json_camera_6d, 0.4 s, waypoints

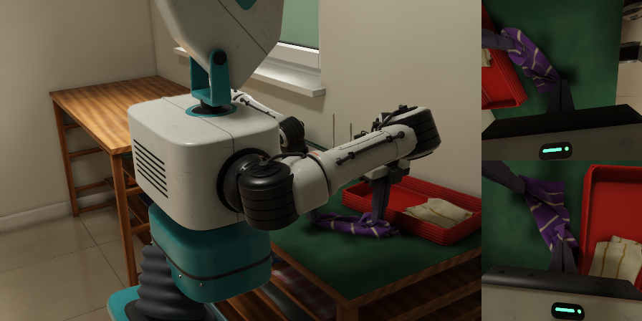R 354 146 1420, -1 89 46, 85 -24 47, 2. L 193 146 1465, 29 84 47, -83 47 -32, 1. Base. Camera 702, -5 -93 -35
{"right": {"position": [0.354, 0.146, 1.420], "rotation": [-0.523, -0.400, 0.753, 0.853, -0.236, 0.467], "gripper": 0.002}, "left": {"position": [0.193, 0.146, 1.465], "rotation": [0.482, 0.292, -0.826, -0.826, 0.465, -0.318], "gripper": 0.001}, "base": [0.000, 0.000, 0.000]}

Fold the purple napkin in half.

{"right": {"position": [0.350, 0.149, 1.381], "rotation": [-0.523, -0.396, 0.755, 0.853, -0.232, 0.468], "gripper": 0.001}, "left": {"position": [0.198, 0.130, 1.466], "rotation": [0.482, 0.289, -0.827, -0.845, 0.402, -0.352], "gripper": 0.000}, "base": [0.000, 0.000, 0.000]}
